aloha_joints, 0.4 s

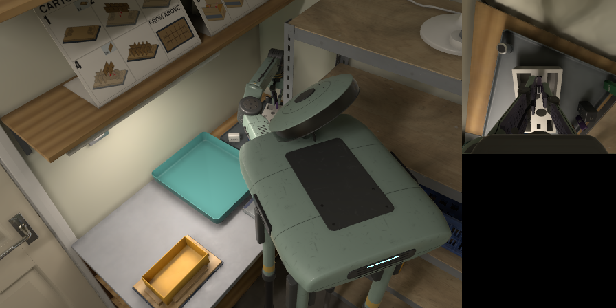R joints -10 101 94 55 -101 -93 -7, 859 -204 85, 0 0 -100, -62 -78 0, 9. Torso joints 618. Base. Camera -563 380 1300, 68 -15 -71, -30 -95 -9
[-0.169, 1.767, 1.643, 0.958, -1.768, -1.626, -0.117, 0.08, 0.618, 0.000, 0.000, 0.000]

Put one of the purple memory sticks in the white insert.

[-0.176, 1.733, 1.648, 0.978, -1.744, -1.598, -0.127, 0.05, 0.618, 0.000, 0.000, 0.000]
